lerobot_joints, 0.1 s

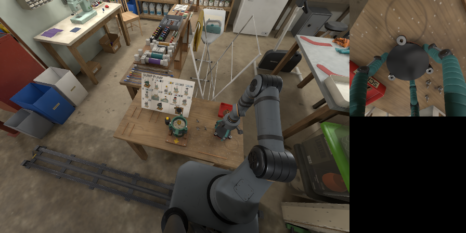R joints 38 -44 67 109 2 5 -89, 511 -62 23, 0 0 -100, -100 -1 0, 109. Torso joints 914. Base. Head 15 57. Camera 8 186 914, 52 14 -84, 25 -97 0
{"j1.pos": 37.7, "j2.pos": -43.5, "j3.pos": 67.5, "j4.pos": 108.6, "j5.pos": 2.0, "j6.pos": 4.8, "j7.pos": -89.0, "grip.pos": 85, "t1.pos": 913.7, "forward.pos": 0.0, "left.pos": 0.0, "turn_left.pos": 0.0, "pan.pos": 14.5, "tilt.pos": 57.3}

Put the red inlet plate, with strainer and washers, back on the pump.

{"j1.pos": 38.1, "j2.pos": -44.3, "j3.pos": 61.9, "j4.pos": 111.6, "j5.pos": 0.1, "j6.pos": 7.8, "j7.pos": -88.2, "grip.pos": 80, "t1.pos": 907.6, "forward.pos": 0.0, "left.pos": 0.1, "turn_left.pos": 0.0, "pan.pos": 14.5, "tilt.pos": 57.3}
